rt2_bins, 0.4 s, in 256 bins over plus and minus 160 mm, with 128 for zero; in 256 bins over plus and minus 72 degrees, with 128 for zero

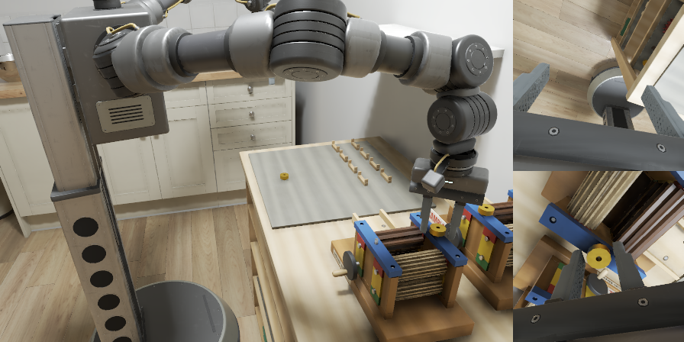R 538 -616 154, 0 0 -100, -68 74 0, 34. L 552 310 220, 0 0 -100, 0 -100 0, 110. Base. Camera 68 -1049 575, 27 85 -46, 95 -32 -5

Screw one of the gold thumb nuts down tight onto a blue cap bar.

0 128 128 128 128 128 215 175 128 128 128 128 128 128 0 128 128 128
